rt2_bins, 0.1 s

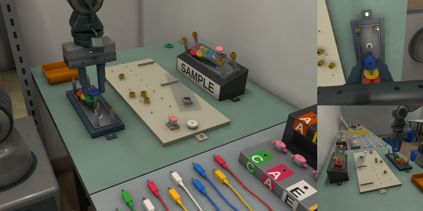R 304 -27 898, 0 0 -100, -100 -1 0, 30. Camera 112 -695 1275, 41 74 -53, 88 -48 1

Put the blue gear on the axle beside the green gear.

0 128 129 125 128 128 128 254
